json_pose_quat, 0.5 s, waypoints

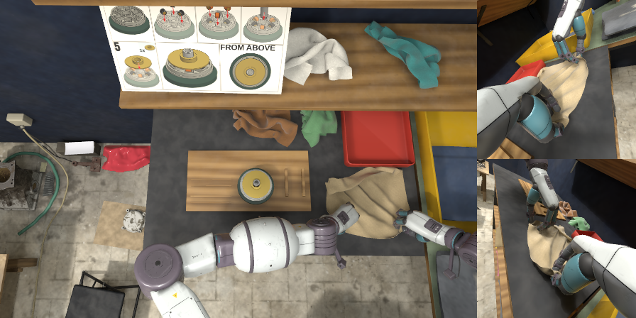R 635 -157 36, 2 3 -100, 58 81 3, 0, tips 22 54 150, 31 71 154, 6 68 152. L 616 63 21, 2 -2 -100, -76 65 -3, 26, tips 22 -36 152, 30 -83 155, 6 -83 155. Base. Camera 458 383 1209, 25 5 -97, 19 -98 0
{"right": {"position": [0.635, -0.157, 0.036], "rotation": [0.003, 0.307, 0.952, 0.015], "gripper": 0.000, "thumb": [0.022, 0.054, 0.150], "index": [0.031, 0.071, 0.154], "middle": [0.006, 0.068, 0.152]}, "left": {"position": [0.616, 0.063, 0.021], "rotation": [0.007, -0.417, 0.909, -0.014], "gripper": 0.026, "thumb": [0.022, -0.036, 0.152], "index": [0.030, -0.083, 0.155], "middle": [0.006, -0.083, 0.155]}, "base": [0.000, 0.000, 0.000]}

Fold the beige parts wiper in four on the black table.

{"right": {"thumb": [0.024, 0.065, 0.146], "index": [0.030, 0.061, 0.149], "middle": [0.006, 0.067, 0.152]}, "left": {"position": [0.618, 0.061, 0.020], "gripper": 0.000, "thumb": [0.024, -0.056, 0.147], "index": [0.030, -0.069, 0.151], "middle": [0.007, -0.076, 0.152]}}
